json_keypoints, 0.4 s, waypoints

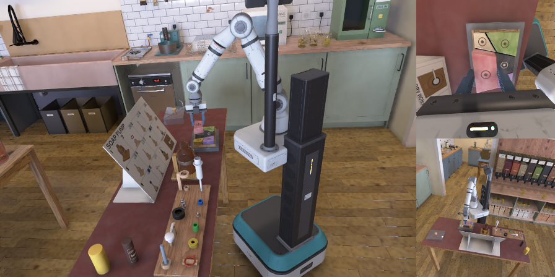R 316 327 124, 0 0 -100, -46 -89 0, 48. Base. Camera -957 899 850, 77 -38 -51, -49 -87 -9
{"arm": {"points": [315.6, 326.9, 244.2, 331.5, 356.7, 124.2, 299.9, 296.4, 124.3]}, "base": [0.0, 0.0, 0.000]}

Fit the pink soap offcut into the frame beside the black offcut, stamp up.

{"arm": {"points": [311.5, 331.6, 227.4, 326.7, 358.1, 107.3, 296.0, 303.9, 107.6]}, "base": [-0.1, 0.0, 0.001]}
